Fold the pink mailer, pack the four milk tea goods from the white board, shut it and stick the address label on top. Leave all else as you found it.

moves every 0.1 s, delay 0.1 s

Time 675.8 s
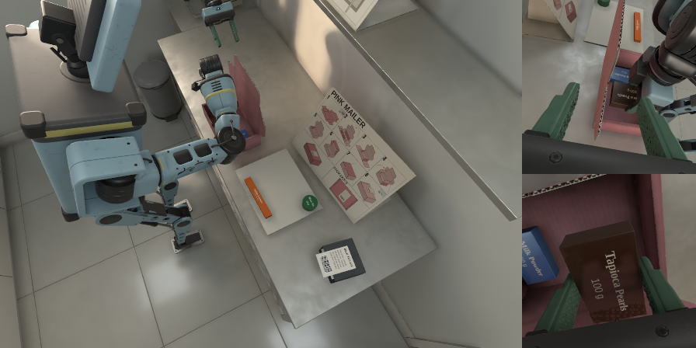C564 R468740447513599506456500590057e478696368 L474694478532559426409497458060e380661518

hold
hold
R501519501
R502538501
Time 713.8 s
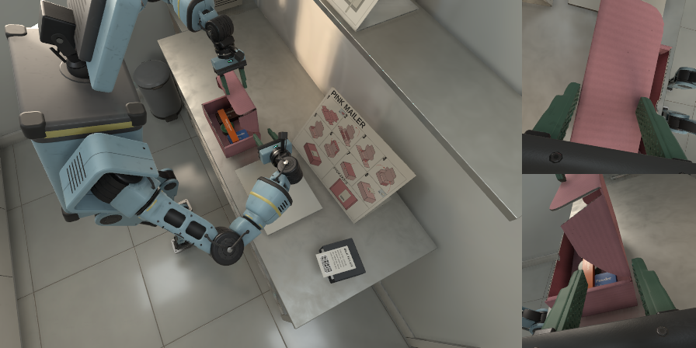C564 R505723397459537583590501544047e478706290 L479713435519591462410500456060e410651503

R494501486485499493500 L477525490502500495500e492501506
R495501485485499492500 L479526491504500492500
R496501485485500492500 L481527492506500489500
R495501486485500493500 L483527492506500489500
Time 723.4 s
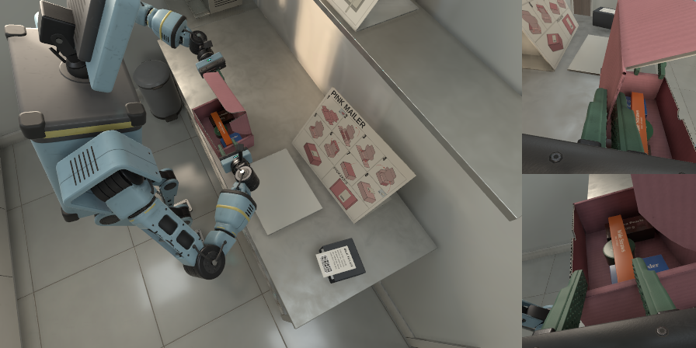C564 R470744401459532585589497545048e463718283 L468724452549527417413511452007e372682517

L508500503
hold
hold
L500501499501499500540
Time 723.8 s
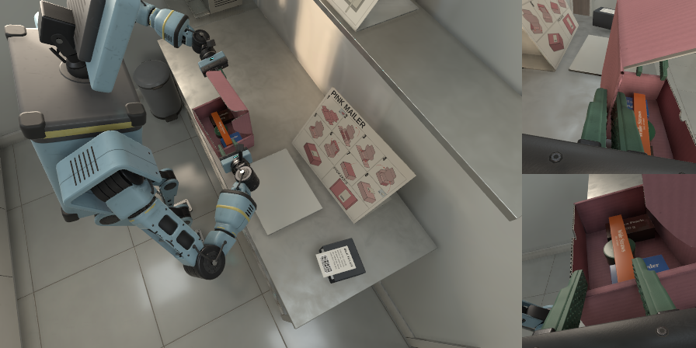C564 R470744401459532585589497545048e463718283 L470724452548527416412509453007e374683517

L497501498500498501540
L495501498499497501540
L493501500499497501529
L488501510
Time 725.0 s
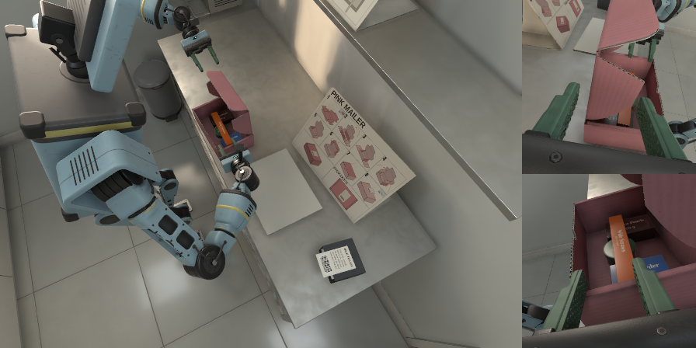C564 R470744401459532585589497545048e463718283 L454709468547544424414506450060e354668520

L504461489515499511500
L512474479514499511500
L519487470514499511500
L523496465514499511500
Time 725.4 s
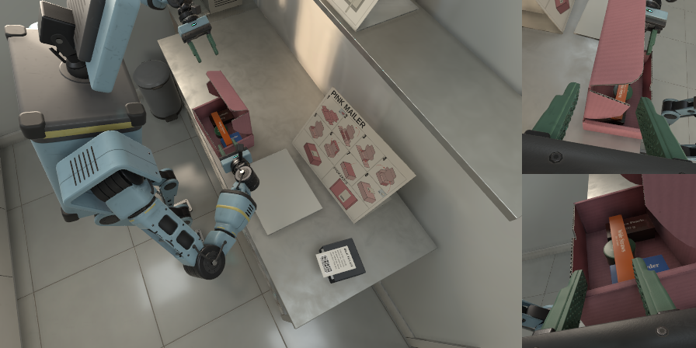C564 R470744401459532585589497545048e463718283 L458697460539567437413503450060e365658520

L524499462513499510500
L525501461513499509500e559471484
L524502462513499509500
L523503465513499509500
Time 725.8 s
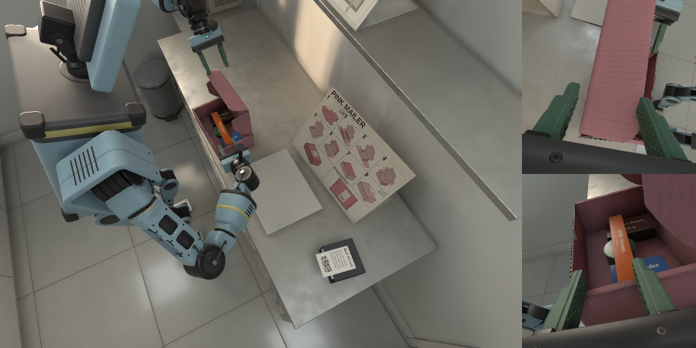C564 R470744401459532585589497545048e463717283 L469697443529583453414501450060e390646513

L519507468512499509500
L512514479507500505500
L503521492
L499525499500500500500
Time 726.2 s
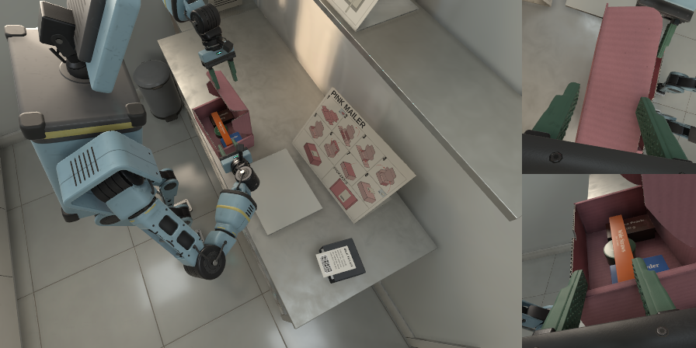C564 R470744401458532585589497545048e463718283 L474702434521590463414500450060e404642505

L498523500e502505500
L500514500e501502500
L501505500
hold
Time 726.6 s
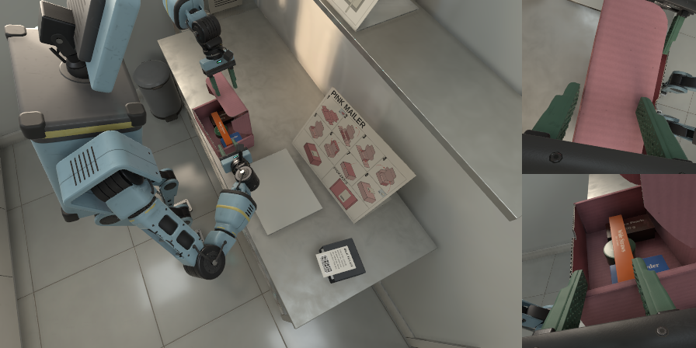C564 R470744401459532585589497545048e463718283 L473709434521590463414500450060e406645505

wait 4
L500501501
hold
hold
L501501500
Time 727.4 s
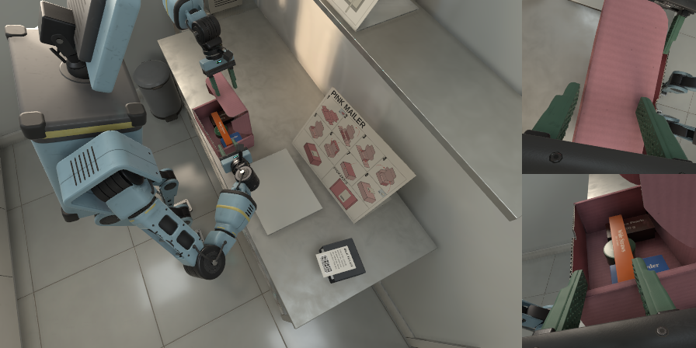C564 R470744401459532585589497545048e463718283 L473709434521590463414500450060e406645505

hold
R498510498 L498504498
R499511498 L493510495
R499512498 L488515493
L487517492501499499500
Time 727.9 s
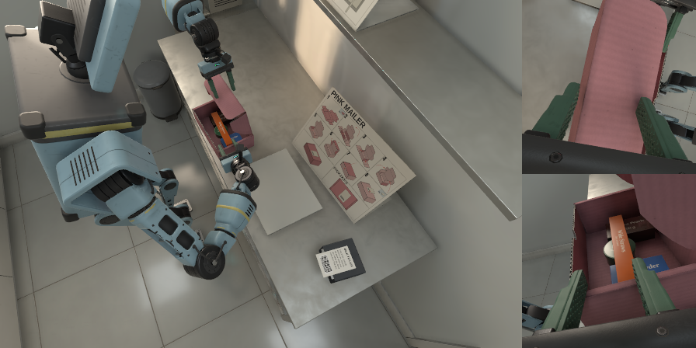C564 R470744401458532585589497545048e463718283 L470713432522590463414500450060e405646505

L487518492502499497500
L487518492503500496500
L487518493504500495500
L488519493505500493500
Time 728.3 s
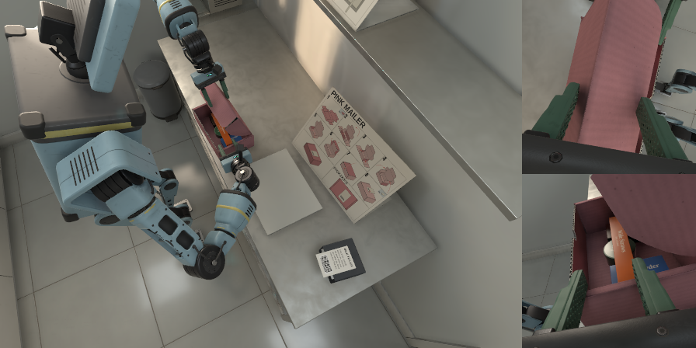C564 R470744401458532585589497545048e463718283 L464720428527590467414507449060e406647506

L491515494504500494500
L496508497
hold
hold
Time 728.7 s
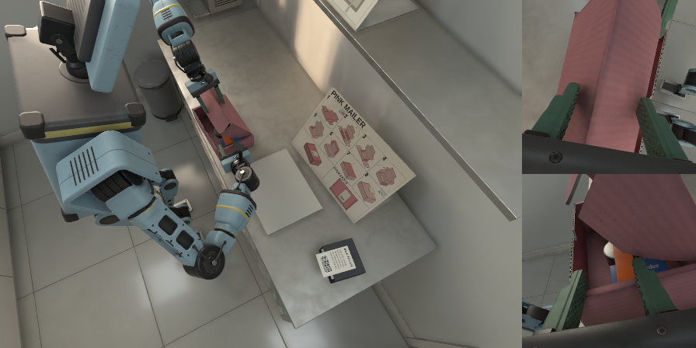C564 R470744401458532585589497545048e463718283 L461723426533590470415514449060e406648505

hold
L496511499503501496500
R499511497 L491520497505501492500
R501502495494499501500 L491523496505500491500e507519497
R504492491492499500500 L494521496505499492500e508519497
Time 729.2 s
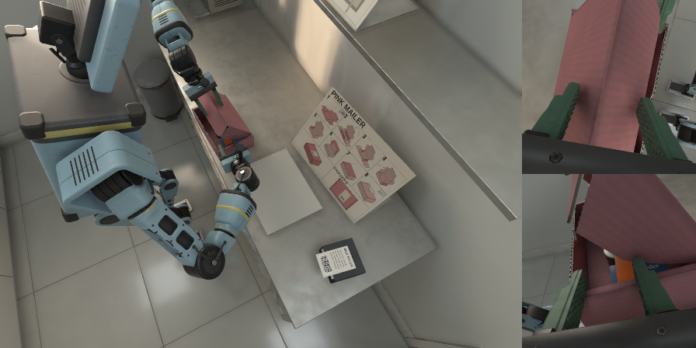C564 R470744401458532585589497545048e464717283 L458728425539588474416523451060e408653505

R515483481489499497500 L496518497505499493500e507520497
R524478474486498494500 L497517498504500494500e505520498
R529476474484497492500 L498516499503500496500e504517498
R532473477484497492500 L498515499502500497500e504515498
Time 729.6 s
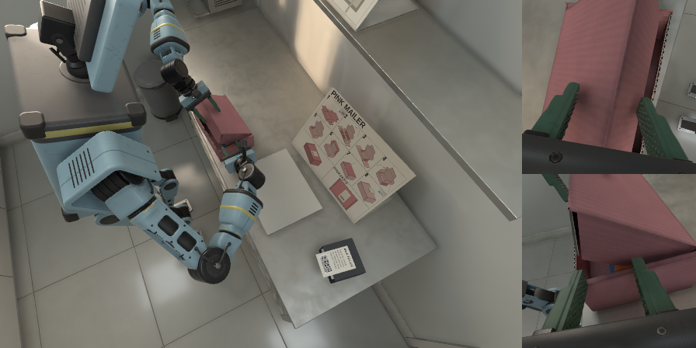C564 R477737392459549577588499547047e472704278 L456735424549585479419535453061e410661504

R533470480484497492500 L498513499500500499500
R530473481485497492500 L498514499499500503500
R519482488490498495500 L498512499496500509500
L497510499493500514500
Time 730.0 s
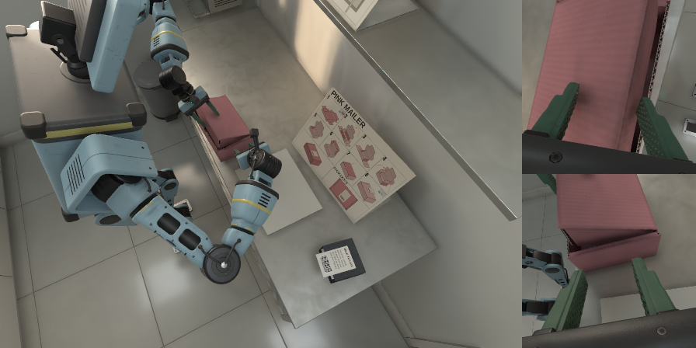C564 R491725383464570562586499550047e479694279 L455740423548585478419534453061e411664504

R501501500 L497509499491499516500
L498509499491499516500e502488498
L499510500491500516500e504488496
L500509500491500514500e504491496
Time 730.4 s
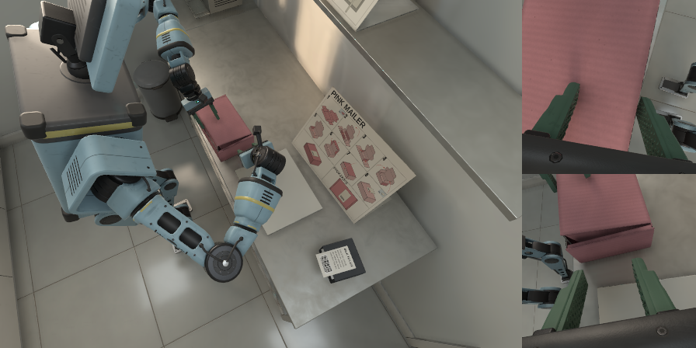C564 R491725383464571561586500551047e479694279 L453744422528590468414509450060e411659503

L500509500494500509500e504498497
L501508500498500504500e503503498
hold
L500501500500500501500
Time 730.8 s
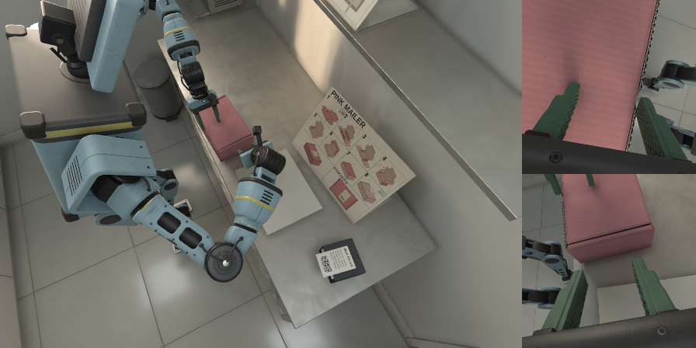C564 R491725383464571561586500551047e479694279 L453747422518590461414495449060e412659503

hold
hold
R508501486503507500540 L500487501
R516502471506514500540 L499473505
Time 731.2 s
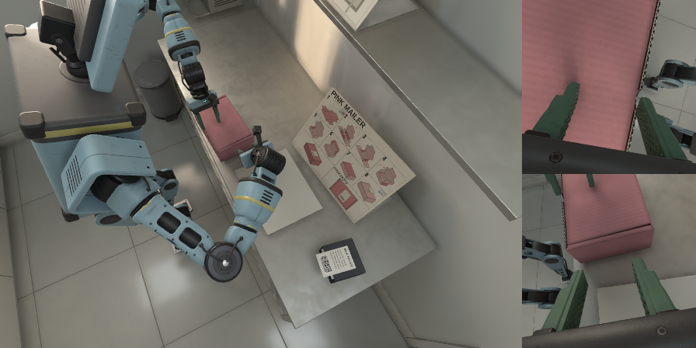C564 R492725383465570562587500550047e477693276 L453746423517591461414495449060e411657503

R519502464508517500540 L497469518500500499500
R518503465508517500527 L494474535501500498500e465480519
R519503466507517501500 L493477546501500498500
R520502466507516501500 L493479549501499498500
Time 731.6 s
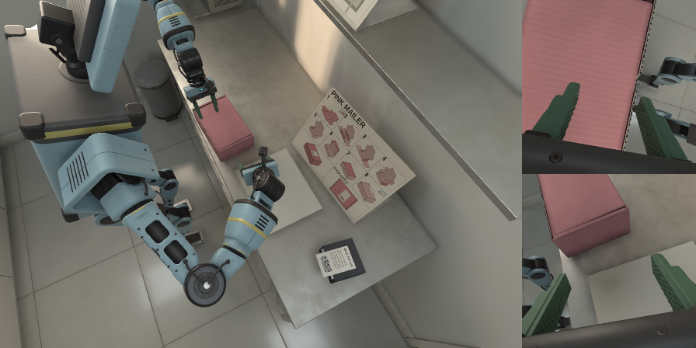C564 R500726367482562576596496526090e466683259 L452734433519590462414497449060e397649511

R519503466507516501500 L493481548501499499500
R519502465507516500500 L494482544501500499500
R519502466507516500500 L496488528501500499500
R518502469507515501500
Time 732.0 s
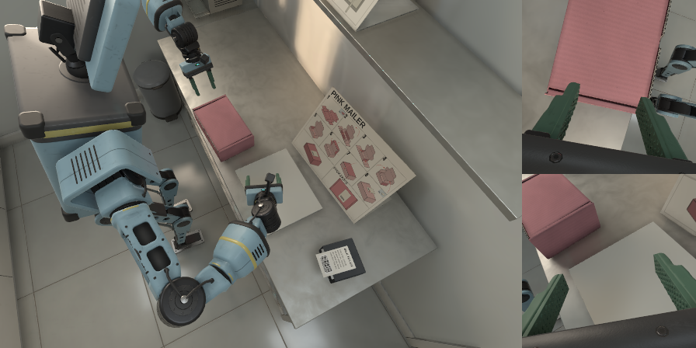C564 R507727354498554584600496505090e460671253 L449726451522590463414499448060e381648517

R518503468506514501500
R519503465506515501500e492480496 Le501500500
R519502464507516500500
R519501464508516500500
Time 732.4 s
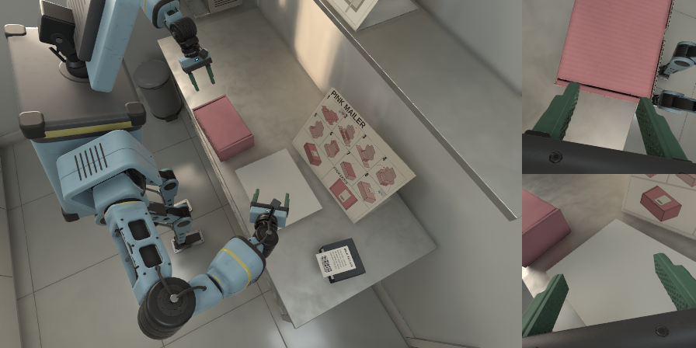C564 R516728337520545587598499478090e455657250 L449725454522590463414500448060e379648517

R519503463508516501500
R520502463507517500500
R520502463507517500500
R519502462508517500500
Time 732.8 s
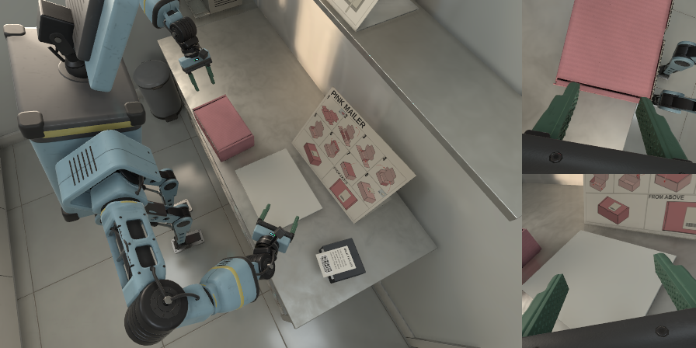C564 R524729323538536585591503458090e453655249 L449725454522590463414500448060e379649517

R519503462508517501500
R519503462507517501500
R519502462507516500500
R519502461507516500500
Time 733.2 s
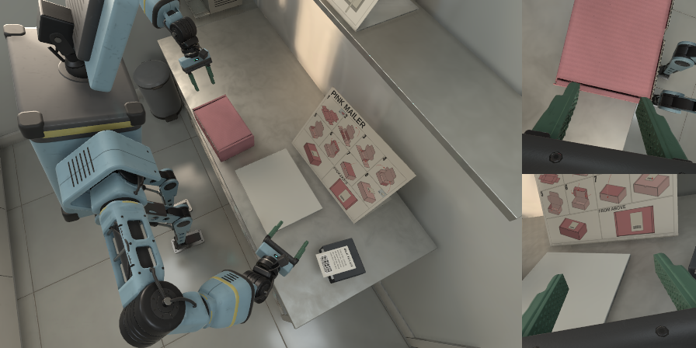C564 R533730304561527575575511435090e452656248 L449725454522590463414500448060e379649517

R519503461508517501500
R519503461508517501500
R518502461507517500500
R517503461507517500500
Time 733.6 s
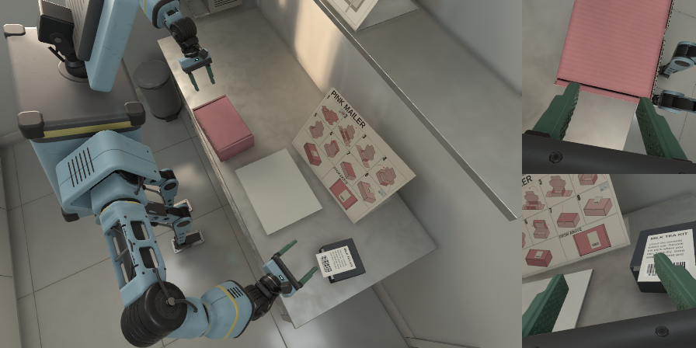C564 R542731287578520560557520420090e453659248 L449725454522590463414500448060e379649517

R513502471505512501500
R506501487
R501500498501501500500
hold
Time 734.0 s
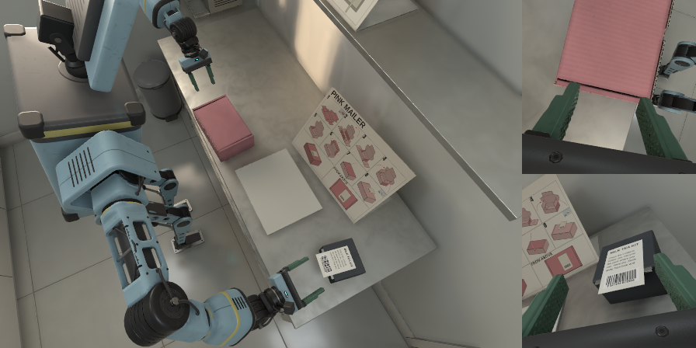C564 R546732277585517550545525414090e453660248 L449725454522590463414500448060e379648517

hold
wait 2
R500500500
Le500496500
hold
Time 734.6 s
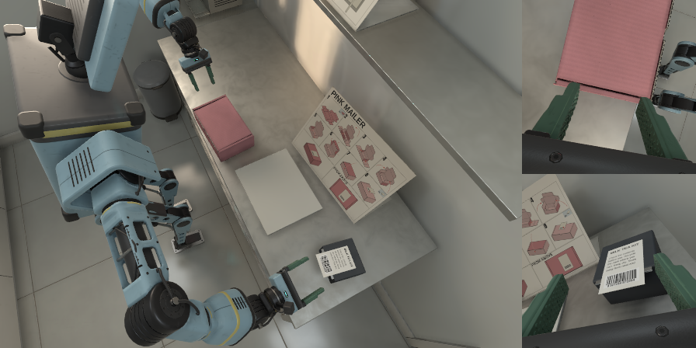C564 R546732277585517550545526414090e453660248 L449725454522590463414500448060e379648517

L500499500
hold
R500501501501501501460
R500504502507501505460
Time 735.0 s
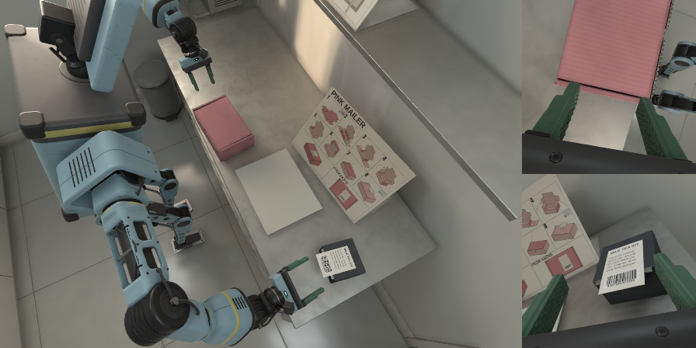C564 R546732277585517549544527414088e453660248 L449725454522590463414500448060e379647517

R500506504513500508460
R500508505515500510461
R500508505515501511500
R500507505516501510500
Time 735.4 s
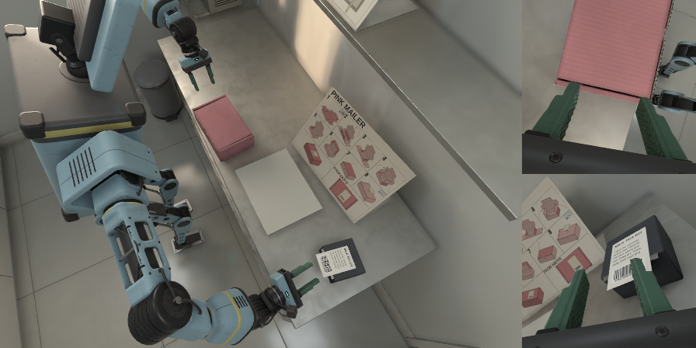C564 R546735279583519553538550422034e454662249 L449725454522590463414500448060e379648517

R500507505516501510500
R501508505515501510500
R501507505515500510500
R500507505516500510500
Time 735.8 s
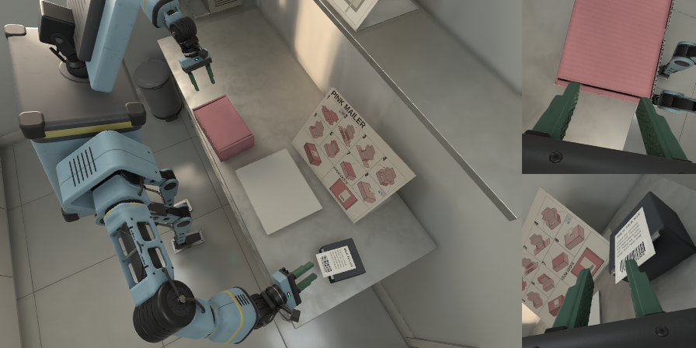C564 R546738282580518556528572437034e455666250 L449725454522590463414500448060e379648517

R500507504515501510500
R500508504515501510500
R501508504516501510500
R502508504515501510500
